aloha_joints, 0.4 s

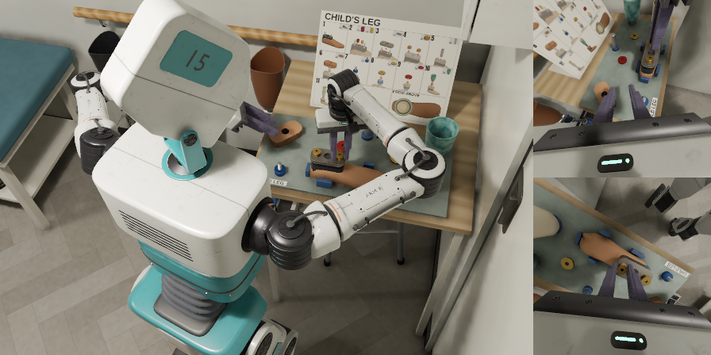R joints 89 35 -89 96 -90 91 -153, 476 -147 120, 0 0 -100, -57 82 0, 22. L joints 67 53 -74 128 -122 55 27, 461 58 146, 45 -54 -71, -77 -64 0, 32. Torso joints 373. Base. Camera -400 -527 1285, 49 35 -80, 51 -86 -7
[1.168, 0.924, -1.297, 2.237, -2.124, 0.961, 0.477, 0.25, 1.562, 0.604, -1.555, 1.679, -1.577, 1.584, -2.671, 0.17, 0.373, 0.000, 0.000, 0.000]

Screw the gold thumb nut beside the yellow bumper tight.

[1.168, 0.924, -1.297, 2.237, -2.124, 0.960, 0.476, 0.25, 1.561, 0.600, -1.554, 1.677, -1.577, 1.585, -2.551, 0.13, 0.373, 0.000, 0.000, 0.000]
